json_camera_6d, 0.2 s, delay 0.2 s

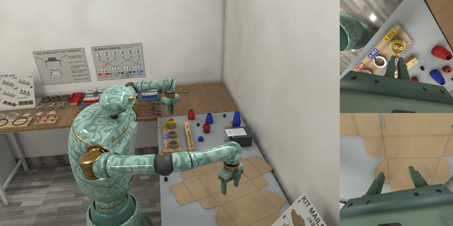R 273 339 1262, 6 87 49, 81 -33 48, 66. L 10 -4 1844, 6 87 49, 80 -34 50, 9. Base. Camera 1045, -6 -87 -49
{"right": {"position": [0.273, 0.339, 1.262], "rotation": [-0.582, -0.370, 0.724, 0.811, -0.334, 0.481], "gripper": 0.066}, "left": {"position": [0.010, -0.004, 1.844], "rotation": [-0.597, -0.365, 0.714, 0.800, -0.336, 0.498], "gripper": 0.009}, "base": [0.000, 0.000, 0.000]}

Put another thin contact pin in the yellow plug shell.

{"right": {"position": [0.273, 0.339, 1.262], "rotation": [-0.582, -0.370, 0.724, 0.811, -0.334, 0.481], "gripper": 0.066}, "left": {"position": [0.010, 0.009, 1.852], "rotation": [-0.597, -0.365, 0.714, 0.800, -0.336, 0.497], "gripper": 0.000}, "base": [0.000, 0.000, 0.000]}
